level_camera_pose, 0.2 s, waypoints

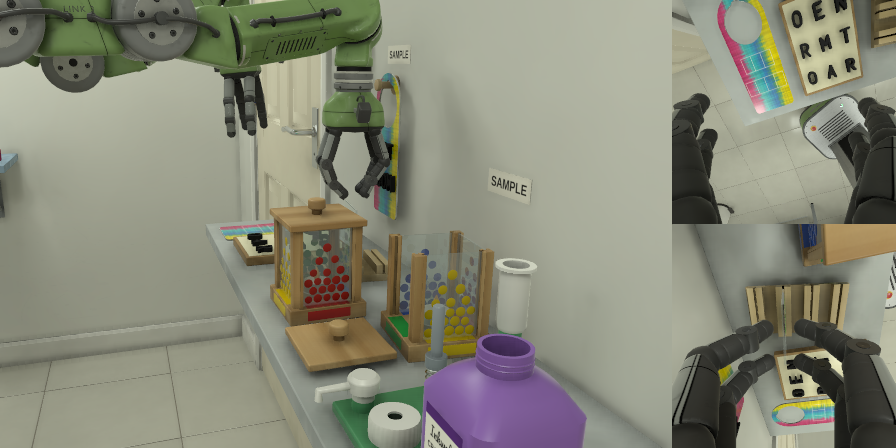R 27 188 950, 0 100 0, -98 0 -19, 18, tips 18 -16 146, 18 17 147, -18 17 146, -18 -17 147. L -165 115 1167, 10 99 -2, -3 -2 -100, 126, tips 18 74 147, 18 -74 147, -18 -74 147, -18 74 147. Camera 333, 0 25 97, 100 -1 0
R507547487500600500402500481018t500500500i500500500m500500500r500500500 L459529542510599498497498400126t500500500i500500500m500500500r500500500

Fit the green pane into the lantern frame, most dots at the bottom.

R506547488500600500402500481018t500501500r500501500
